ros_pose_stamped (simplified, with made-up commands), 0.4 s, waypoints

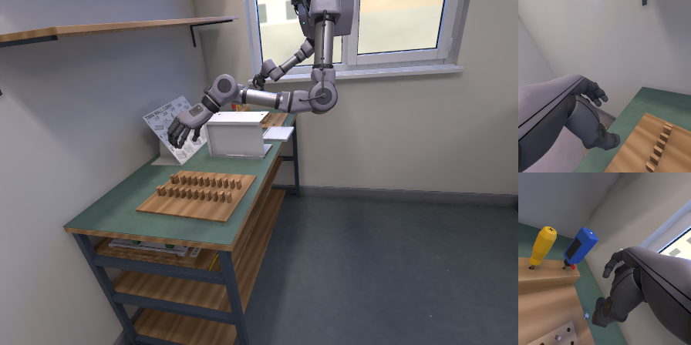R 321 -650 1005, 10 -27 -96, 47 -83 28, 24, tips 15 18 109, 23 70 110, 5 43 74, -11 40 66, -27 37 60. L 541 433 1095, 42 -13 -90, -71 -66 -24, 65, tips 15 -6 124, 24 -87 125, 5 -87 125, -14 -86 122, -36 -87 109. Base. Camera 232 1323 1417, 7 -88 -47, -99 -2 -11
right_pose: {position: {x: 0.3210, y: -0.6498, z: 1.0048}, orientation: {x: 0.957, y: 0.250, z: 0.017, w: 0.144}}
right_gripper: {position: 0.0239}
right_thumb: {thumb_x: 0.0153, thumb_y: 0.0178, thumb_z: 0.1087}
right_index: {index_x: 0.0230, index_y: 0.0700, index_z: 0.1097}
right_middle: {middle_x: 0.0050, middle_y: 0.0434, middle_z: 0.0742}
right_ring: {ring_x: -0.0113, ring_y: 0.0399, ring_z: 0.0661}
right_little: {little_x: -0.0270, little_y: 0.0375, little_z: 0.0595}
left_pose: {position: {x: 0.5407, y: 0.4327, z: 1.0946}, orientation: {x: -0.884, y: 0.409, z: -0.226, w: 0.031}}
left_gripper: {position: 0.0654}
left_thumb: {thumb_x: 0.0148, thumb_y: -0.0065, thumb_z: 0.1241}
left_index: {index_x: 0.0241, index_y: -0.0869, index_z: 0.1253}
left_middle: {middle_x: 0.0050, middle_y: -0.0868, middle_z: 0.1254}
left_ring: {ring_x: -0.0143, ring_y: -0.0864, ring_z: 0.1222}
left_little: {little_x: -0.0365, little_y: -0.0872, little_z: 0.1095}
base: {forward: 0.0000, left: 0.0000, turn_left: 0.000}

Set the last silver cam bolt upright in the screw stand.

right_pose: {position: {x: 0.2917, y: -0.6134, z: 0.9438}, orientation: {x: 0.945, y: 0.303, z: 0.027, w: 0.118}}
right_gripper: {position: 0.0119}
right_thumb: {thumb_x: 0.0163, thumb_y: 0.0264, thumb_z: 0.1068}
right_index: {index_x: 0.0227, index_y: 0.0605, index_z: 0.1067}
right_middle: {middle_x: 0.0050, middle_y: 0.0434, middle_z: 0.0741}
right_ring: {ring_x: -0.0112, ring_y: 0.0399, ring_z: 0.0660}
right_little: {little_x: -0.0270, little_y: 0.0375, little_z: 0.0585}
left_pose: {position: {x: 0.5408, y: 0.4323, z: 1.0946}, orientation: {x: -0.885, y: 0.407, z: -0.224, w: 0.031}}
left_gripper: {position: 0.0646}
left_thumb: {thumb_x: 0.0149, thumb_y: -0.0066, thumb_z: 0.1242}
left_index: {index_x: 0.0241, index_y: -0.0871, index_z: 0.1253}
left_middle: {middle_x: 0.0050, middle_y: -0.0866, middle_z: 0.1253}
left_ring: {ring_x: -0.0144, ring_y: -0.0866, ring_z: 0.1224}
left_little: {little_x: -0.0370, little_y: -0.0872, little_z: 0.1089}
base: {forward: -0.0002, left: 0.0000, turn_left: 0.000}
